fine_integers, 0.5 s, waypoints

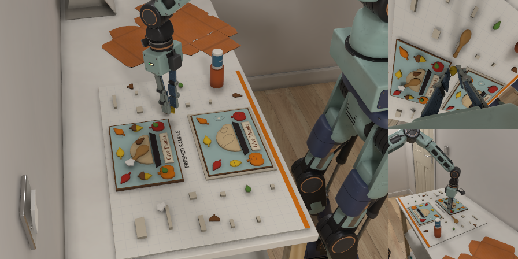R 551 -120 71, -7 10 -99, -76 -65 -1, 22. Base. Camera 711 1060 1018, -14 -74 -66, -98 20 -1
55136,-11980,7075,-27981,12788,1557,2238,0,0,0

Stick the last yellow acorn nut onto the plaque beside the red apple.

43805,-9672,7170,-31339,-2357,1880,1485,-6,-8,-1
